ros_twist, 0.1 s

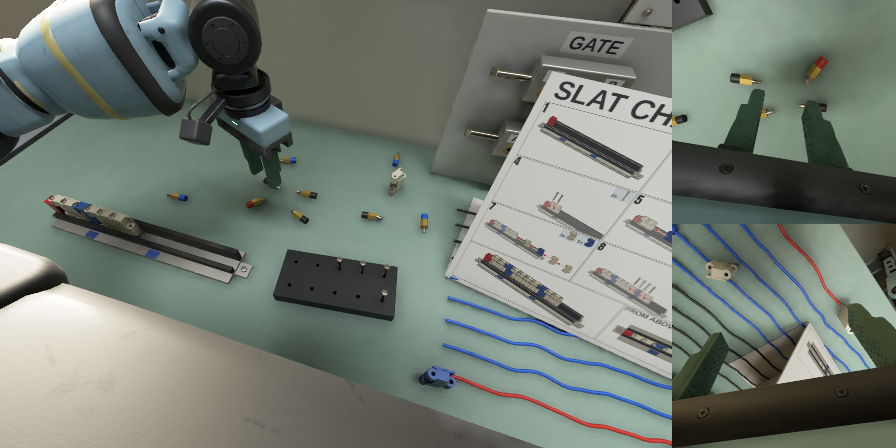R 337 -574 156, 1 1 -100, -86 51 0, 110. L 482 233 99, -1 0 -100, 43 90 0, 36. Base. Head 17 54. Camera 189 21 435, 56 17 -81, 30 -95 0

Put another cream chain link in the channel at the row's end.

right_twist: {linear: {x: 0.000, y: 0.000, z: 0.000}, angular: {x: 0.00, y: 0.00, z: 0.00}}
right_gripper: {position: 0.110}
left_twist: {linear: {x: 0.115, y: -0.207, z: -0.002}, angular: {x: 0.01, y: 0.02, z: -0.09}}
left_gripper: {position: 0.036}
cmd_vel: {linear: {x: 0.000, y: 0.000}, angular: {z: 0.00}}
head: {pan: 0.00, tilt: 0.00}
